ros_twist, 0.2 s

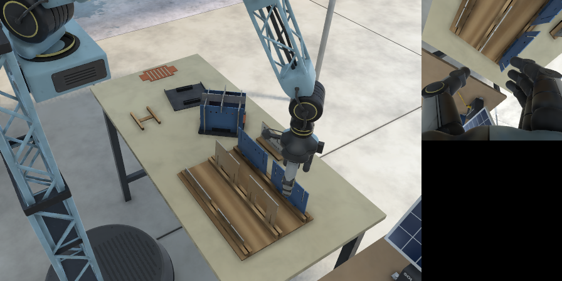R 527 -513 1100, 4 2 -100, 84 54 5, 82, tips 0 -59 176, 30 46 178, 0 46 178, -30 46 178. Camera -106 -1020 1940, 41 61 -67, 83 -56 0

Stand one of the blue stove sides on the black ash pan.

twist: {linear: {x: 0.092, y: 0.087, z: -0.063}, angular: {x: 0.04, y: -0.01, z: -0.88}}
gripper: {position: 0.062}
thumb: {thumb_x: 0.000, thumb_y: 0.026, thumb_z: 0.001}
index: {index_x: 0.000, index_y: -0.034, index_z: 0.000}
middle: {middle_x: 0.000, middle_y: -0.034, middle_z: 0.000}
ring: {ring_x: 0.000, ring_y: -0.034, ring_z: 0.000}
